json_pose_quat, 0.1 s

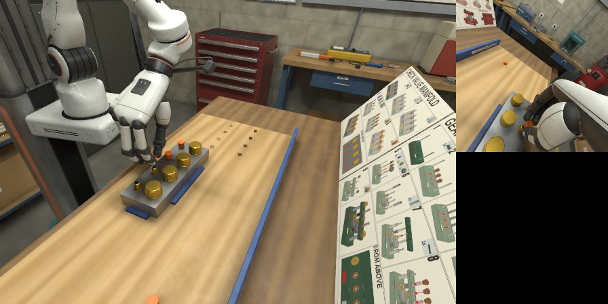R 454 -288 103, 0 0 -100, -30 -96 0, 10, tips 21 50 176, 33 81 178, 9 83 178, -14 61 79, -31 59 72. Base. Camera 694 -722 454, -10 81 -58, 99 16 6
{"arm": {"position": [0.454, -0.288, 0.103], "rotation": [0.001, 0.989, -0.150, -0.001], "gripper": 0.010, "thumb": [0.021, 0.050, 0.176], "index": [0.033, 0.081, 0.178], "middle": [0.009, 0.083, 0.178], "ring": [-0.014, 0.061, 0.079], "little": [-0.031, 0.059, 0.072]}, "base": [0.000, 0.000, 0.000]}

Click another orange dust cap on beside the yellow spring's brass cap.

{"arm": {"position": [0.454, -0.289, 0.098], "gripper": 0.000, "thumb": [0.024, 0.069, 0.170], "index": [0.031, 0.071, 0.174], "middle": [0.009, 0.074, 0.174], "ring": [-0.014, 0.062, 0.079], "little": [-0.031, 0.059, 0.073]}}
